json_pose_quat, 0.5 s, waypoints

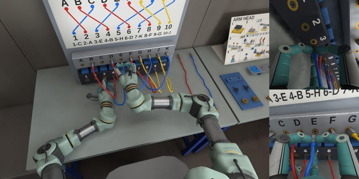R 690 -23 1044, 100 7 -3, 4 -82 -58, 9, tips 0 -14 131, 10 5 132, -11 6 132. L 692 75 922, 99 -11 -7, 8 10 99, 9, tips 0 13 132, 11 -6 132, -10 -6 131. Base. Camera 94 76 1698, 55 -16 -82, -23 -97 3
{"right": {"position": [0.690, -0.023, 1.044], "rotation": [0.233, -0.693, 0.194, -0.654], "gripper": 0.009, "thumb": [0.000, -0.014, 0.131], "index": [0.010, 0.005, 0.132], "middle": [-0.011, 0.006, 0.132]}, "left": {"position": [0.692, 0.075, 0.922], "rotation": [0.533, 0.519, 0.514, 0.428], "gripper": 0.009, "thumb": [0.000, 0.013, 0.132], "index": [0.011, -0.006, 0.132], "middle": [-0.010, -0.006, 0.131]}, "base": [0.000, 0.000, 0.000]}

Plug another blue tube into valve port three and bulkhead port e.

{"right": {"position": [0.715, -0.025, 1.044], "rotation": [0.214, -0.676, 0.211, -0.673], "gripper": 0.000, "thumb": [0.000, -0.006, 0.127], "index": [-0.001, 0.000, 0.125], "middle": [0.002, -0.001, 0.123]}, "left": {"position": [0.717, 0.075, 0.919], "rotation": [0.527, 0.515, 0.517, 0.435], "gripper": 0.000, "thumb": [0.000, 0.003, 0.125], "index": [-0.003, 0.002, 0.121], "middle": [0.003, 0.002, 0.121]}}
